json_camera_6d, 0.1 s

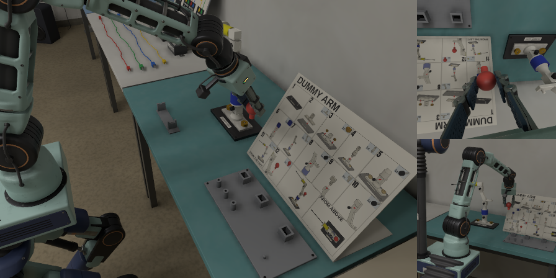R 121 -90 891, 44 43 79, -64 -46 61, 37. Base. Camera 716, 0 -77 -64
{"arm": {"position": [0.121, -0.090, 0.891], "rotation": [-0.625, 0.777, -0.076, -0.644, -0.458, 0.613], "gripper": 0.037}, "base": [0.000, 0.000, 0.000]}

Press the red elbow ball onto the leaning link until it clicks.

{"arm": {"position": [0.121, -0.134, 0.919], "rotation": [-0.564, 0.818, -0.109, -0.714, -0.417, 0.563], "gripper": 0.030}, "base": [0.000, 0.000, 0.000]}
